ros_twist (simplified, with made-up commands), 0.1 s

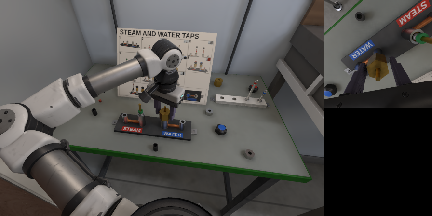R 633 58 90, 0 0 -100, 38 92 0, 47. Base. Head 8 46. Camera 250 12 516, 69 10 -72, 15 -99 0

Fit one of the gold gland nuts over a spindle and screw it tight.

twist: {linear: {x: 0.000, y: 0.000, z: 0.000}, angular: {x: 0.00, y: 0.00, z: 0.13}}
gripper: {position: 0.047}
cmd_vel: {linear: {x: 0.000, y: 0.000}, angular: {z: 0.00}}
head: {pan: 0.00, tilt: 0.00}
